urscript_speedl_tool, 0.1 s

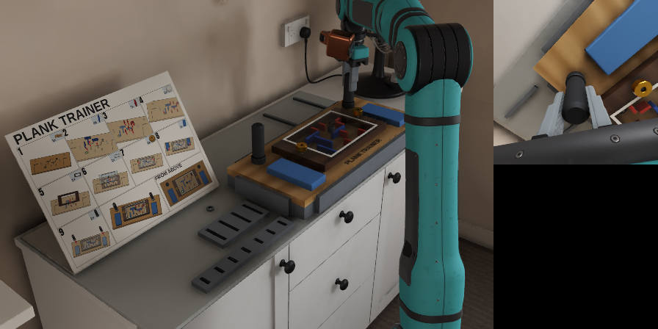R 271 659 1565, 0 100 0, 31 0 -95, 29. Camera 792, -1 50 86, 100 3 0

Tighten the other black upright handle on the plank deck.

speedl(in_tool([0.000, 0.000, 0.000, 0.01, 0.01, 1.89]), a=5)
rq_move(254)
